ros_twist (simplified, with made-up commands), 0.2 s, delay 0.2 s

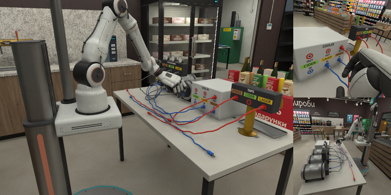R 633 218 956, 38 18 -90, 64 -76 12, 15, tips 24 41 155, 24 92 157, 9 62 105, -14 57 94, -30 55 84. Base. Camera 44 -959 1362, 28 91 -32, 95 -30 -1

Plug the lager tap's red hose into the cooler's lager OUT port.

twist: {linear: {x: -0.109, y: 0.001, z: -0.051}, angular: {x: 0.04, y: 0.03, z: 0.64}}
gripper: {position: 0.015}
thumb: {thumb_x: 0.000, thumb_y: 0.000, thumb_z: 0.000}
index: {index_x: 0.000, index_y: 0.000, index_z: 0.000}
middle: {middle_x: 0.000, middle_y: 0.000, middle_z: 0.000}
ring: {ring_x: 0.000, ring_y: 0.000, ring_z: 0.000}
little: {little_x: 0.000, little_y: 0.000, little_z: 0.000}
cmd_vel: {linear: {x: 0.000, y: 0.000}, angular: {z: 0.00}}
